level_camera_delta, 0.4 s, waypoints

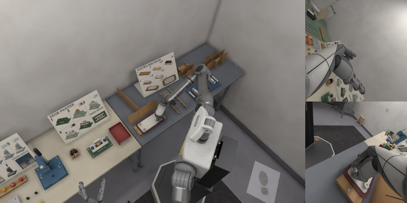R 140 1690 924, 2 100 1, -52 2 -85, 13, tips 16 36 134, 26 64 135, 7 65 136, -11 46 61. L -271 1247 279, -19 -17 97, 98 -2 19, 104, tips 9 10 133, 25 -112 135, 7 -113 135, -11 -113 131. Base. Camera 1735, 4 84 54, 100 -4 0

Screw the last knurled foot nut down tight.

R499500498500575502488t501510497i499494498m499493497r500500500 L500500501500500500500 B500500500
